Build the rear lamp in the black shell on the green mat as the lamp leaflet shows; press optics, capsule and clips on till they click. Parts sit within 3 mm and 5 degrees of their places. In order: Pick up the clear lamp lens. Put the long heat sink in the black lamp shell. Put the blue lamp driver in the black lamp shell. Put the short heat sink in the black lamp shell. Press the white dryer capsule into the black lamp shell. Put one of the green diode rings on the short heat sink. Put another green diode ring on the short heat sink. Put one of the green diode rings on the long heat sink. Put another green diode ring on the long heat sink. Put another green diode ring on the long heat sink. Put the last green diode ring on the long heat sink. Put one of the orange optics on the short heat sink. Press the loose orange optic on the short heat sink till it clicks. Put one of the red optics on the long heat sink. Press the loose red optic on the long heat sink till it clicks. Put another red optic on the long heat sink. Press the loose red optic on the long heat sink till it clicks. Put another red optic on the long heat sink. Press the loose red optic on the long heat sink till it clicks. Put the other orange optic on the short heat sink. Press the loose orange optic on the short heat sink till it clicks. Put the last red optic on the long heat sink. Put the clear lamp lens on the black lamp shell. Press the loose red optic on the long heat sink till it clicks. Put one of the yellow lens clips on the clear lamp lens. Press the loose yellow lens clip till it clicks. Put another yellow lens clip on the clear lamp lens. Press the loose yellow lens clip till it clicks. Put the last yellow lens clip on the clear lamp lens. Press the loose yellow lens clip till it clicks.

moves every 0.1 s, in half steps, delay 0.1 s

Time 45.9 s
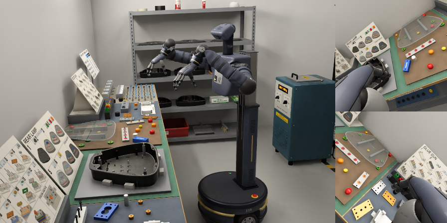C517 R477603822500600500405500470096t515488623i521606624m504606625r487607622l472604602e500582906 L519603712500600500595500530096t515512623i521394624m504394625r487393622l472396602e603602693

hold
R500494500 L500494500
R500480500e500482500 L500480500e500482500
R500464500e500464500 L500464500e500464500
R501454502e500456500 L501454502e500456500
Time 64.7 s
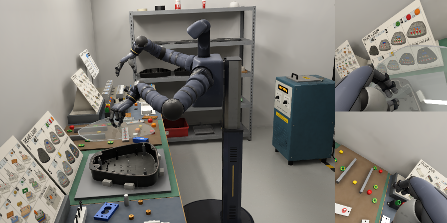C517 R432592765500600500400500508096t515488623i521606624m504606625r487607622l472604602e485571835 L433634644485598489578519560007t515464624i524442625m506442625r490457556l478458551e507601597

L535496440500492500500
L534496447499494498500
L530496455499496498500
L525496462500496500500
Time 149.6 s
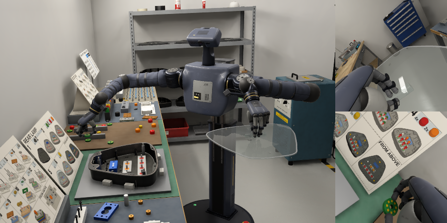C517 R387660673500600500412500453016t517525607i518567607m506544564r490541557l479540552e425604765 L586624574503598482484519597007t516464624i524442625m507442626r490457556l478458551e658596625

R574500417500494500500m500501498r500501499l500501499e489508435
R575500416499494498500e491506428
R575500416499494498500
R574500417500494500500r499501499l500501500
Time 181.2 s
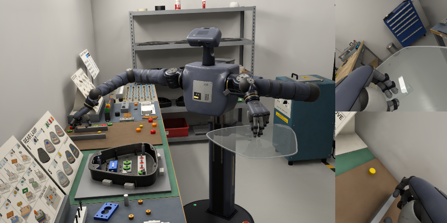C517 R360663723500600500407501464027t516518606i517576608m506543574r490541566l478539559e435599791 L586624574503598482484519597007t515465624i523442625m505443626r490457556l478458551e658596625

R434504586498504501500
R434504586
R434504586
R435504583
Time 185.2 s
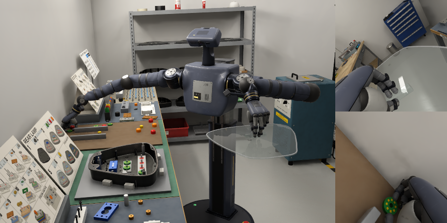C517 R334677756500600500406500466015t517525606i517567607m506544569r490541561l479540555e431606782 L585624574503598482484519597007t515465624i523442625m505443626r490457556l478458551e658596625

R515420484m500500497l500500498
R534428460m500500497r500501497l500501498
R554444437
R566466424m500500497r500501498l500501498
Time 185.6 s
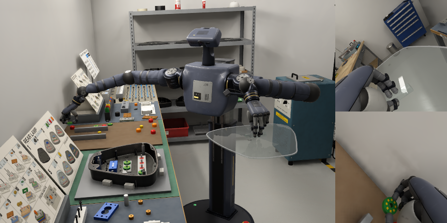C517 R341662748500600500406500465015t517525606i517567608m506544566r490541558l479541553e435599790 L586624574503598482484519597007t515465624i523442625m505443626r490457556l478458551e658596625

R571482420499498498500
R573494416m500501498r499501498
R573500416499498498500
R573502416
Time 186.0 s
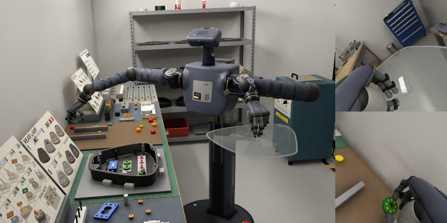C517 R357660731500600500407500464016t517525606i517567608m506544563r490542556l478542551e438597794 L586624574503598482484519597007t515465624i523442625m505443626r490457556l478458551e658596625

R573502416502498499500
R573500416
R571500417499498498500
R571500417 Lt501481493
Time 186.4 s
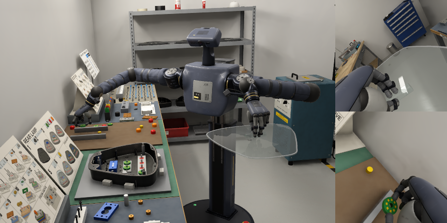C517 R373660712500600500407500463016t517525606i517567608m506545563r490542556l478542551e436599791 L586624574503598482484519597007t515465624i523442625m505443626r490457556l478458551e658596625

R571500417499498498500
R571500417500496500500e476516460
R573500416e475514453
R573500416
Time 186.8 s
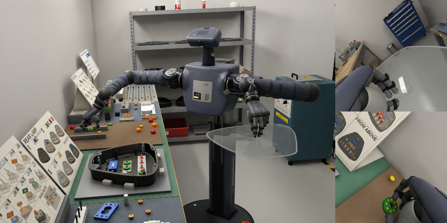C517 R388660694500600500408500462016t517525606i517567608m506545563r490542556l478542551e431602783 L586624574503598482484519597007t515465624i523442625m505443626r490457556l478458551e658596625

R571502417500498497500
R571500417
R571500417500498500500
R571500417
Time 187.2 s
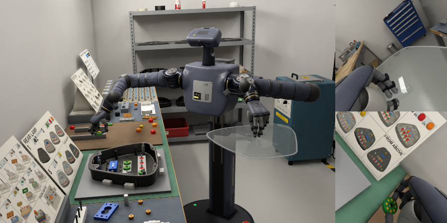C517 R402660678501600500408500461016t517525606i517567608m506545563r490542556l478542551e426608768 L586624574503598482484519597007t515465624i523442625m505443626r490457556l478458551e658596625

R574500417500498500500e485518412
R574498417500496500500
R571500417
R571500417
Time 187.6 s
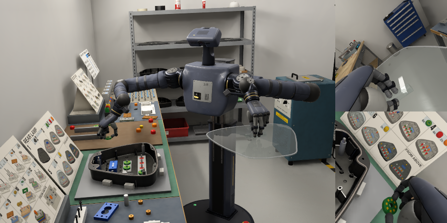C517 R418660660500600500409500459016t517525606i517567608m506545563r490542556l478542551e424612748 L586624574503598482484519597007t515465624i523442625m505443626r490457556l478458551e658596625

R571500417500498500500e507514401
R571498417e514508398
R572500419500498500500e521508399
R572498419
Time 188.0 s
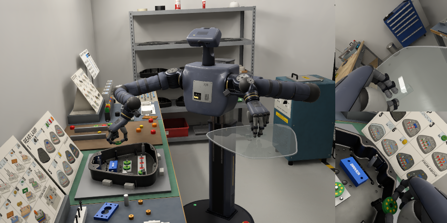C517 R434660642500600500409500458016t517525606i517567608m506545563r490542556l478542551e427615725 L586624574503598482484519597007t515465624i523442625m505443626r490457556l478458551e658596625

R572500419
R571500417
R570502418e548502408
R565508425e550502420
